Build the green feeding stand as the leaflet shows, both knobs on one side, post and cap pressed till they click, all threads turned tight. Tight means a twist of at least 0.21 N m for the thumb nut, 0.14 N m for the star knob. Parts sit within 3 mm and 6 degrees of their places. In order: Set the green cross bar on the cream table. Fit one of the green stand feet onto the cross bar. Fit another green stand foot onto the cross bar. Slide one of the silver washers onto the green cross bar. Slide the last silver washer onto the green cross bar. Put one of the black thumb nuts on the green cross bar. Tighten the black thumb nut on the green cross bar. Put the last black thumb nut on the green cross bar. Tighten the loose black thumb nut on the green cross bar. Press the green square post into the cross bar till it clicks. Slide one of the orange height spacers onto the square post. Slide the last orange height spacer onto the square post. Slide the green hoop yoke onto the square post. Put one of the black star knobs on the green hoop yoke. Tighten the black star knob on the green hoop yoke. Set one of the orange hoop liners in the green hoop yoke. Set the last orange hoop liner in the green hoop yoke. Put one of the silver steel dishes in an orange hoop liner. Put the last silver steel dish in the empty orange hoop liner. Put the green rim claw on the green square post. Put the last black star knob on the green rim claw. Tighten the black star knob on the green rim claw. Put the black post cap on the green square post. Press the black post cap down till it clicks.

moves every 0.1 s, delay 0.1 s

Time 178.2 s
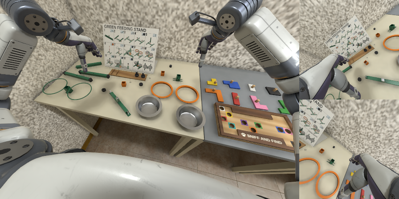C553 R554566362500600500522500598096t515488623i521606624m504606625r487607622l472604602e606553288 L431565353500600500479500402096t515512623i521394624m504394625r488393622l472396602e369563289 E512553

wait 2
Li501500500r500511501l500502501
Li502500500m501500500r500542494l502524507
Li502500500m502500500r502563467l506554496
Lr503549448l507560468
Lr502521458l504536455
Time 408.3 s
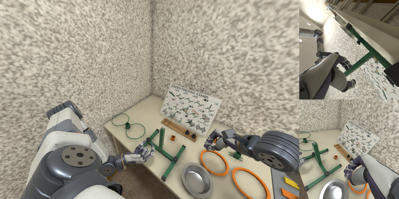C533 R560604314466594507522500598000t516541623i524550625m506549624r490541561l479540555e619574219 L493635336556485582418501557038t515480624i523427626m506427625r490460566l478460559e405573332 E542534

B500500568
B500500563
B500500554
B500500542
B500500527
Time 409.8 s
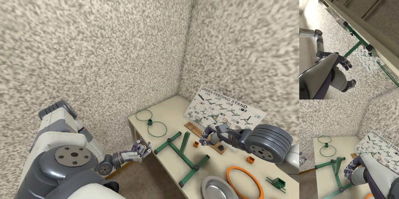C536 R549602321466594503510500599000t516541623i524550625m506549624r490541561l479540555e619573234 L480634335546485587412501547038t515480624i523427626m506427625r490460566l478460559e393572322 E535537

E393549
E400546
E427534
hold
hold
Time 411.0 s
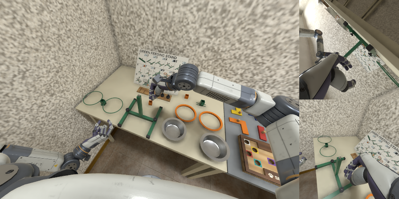C549 R499597339468594488464500593000t516541623i524550625m506549624r490541561l479540555e601568294 L431629319500485599400502500038t515480624i523427626m506427625r490460566l478460559e361567266 E508549

R503508518500512504500t500480501i502520501m501523501l501498503
R505521529499514505500t499478500i500520500m500524500l501498503
R505531535499513505500i499516499r499500502l500500502
R504536535500511504500i498509499m499507500l500500501
R503539534500511504500r500500502l500501501
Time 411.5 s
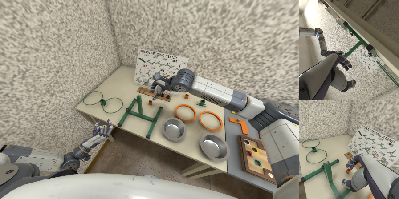C549 R501609354458591495486499599043t515518624i524575625m507576625r490541564l479539559e598577293 L431629319500485599400501500038t515480624i523427626m506427625r490460566l478460559e360567266 E508549

R503540532500510504500e488520499
R502542530500510503500r500499501e486519500
R502543529501510503500r500499501e483521499
R500545526501511504500e480525498
R498545523500511504500
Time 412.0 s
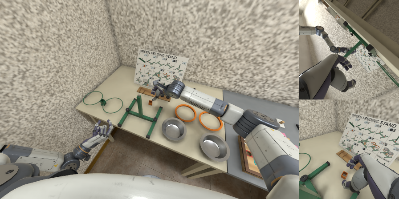C549 R501632370451587503506499600045t515517624i523577625m506577625r490540566l479539559e589589292 L431629319500485599400501500038t515480624i523427626m506427625r490460566l478460559e361567266 E508549

R497536515500509503500
R496526508500508503500
R497514503
hold
R501499500501501500500
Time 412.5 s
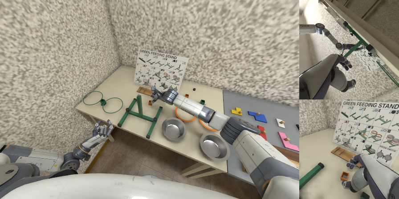C549 R500644375448585508516501599045t515517624i523577625m506577625r490540566l479539559e583596291 L431629319500485599400502500038t515480624i523427626m506427625r490460566l478460559e361567266 E508549

hold
R500500500
hold
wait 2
R498508501
R496516501
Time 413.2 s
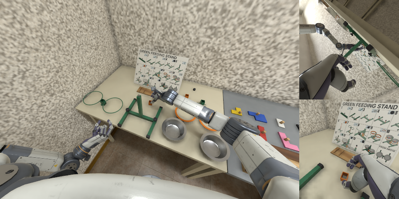C549 R500645375448585509517500599045t515517624i523577625m506577625r490540566l479539559e582597291 L431629319500485599400501500038t515480624i523427626m506427625r490460566l478460559e360567266 E508549

R495518501500499499500
R496515501
R497513500
R497511500
hold
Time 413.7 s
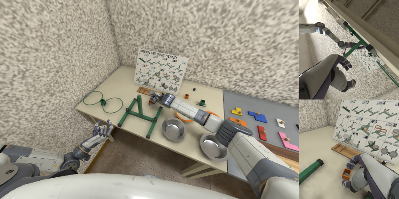C549 R498653376449586508516500599045t515517624i523577625m506577625r490540566l479539559e578600290 L431629319500485599400502500038t515480624i523427626m506427625r490460566l478460559e360567266 E508549

hold
R500500500
Rt500505500i500496500m500495500
hold
Ri500496500m500495500
Rt500503500i500496500m500495500
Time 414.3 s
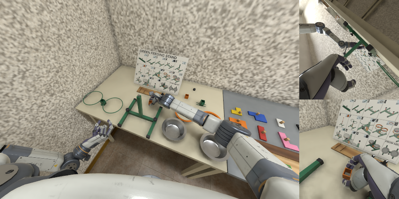C549 R497653376449586509516500599036t515521624i523573625m506572625r490540566l479539559e578600290 L431629319500485599400502500038t515480624i523427626m506427625r490460566l478460559e360567266 E508549

Rt500503500i500496500m500495500
Rt500503500i500496500m500495500
Rt500503500i500496500m500495500
Rt500503500i500496500m500495500
Rt500504500i500496500m500495500
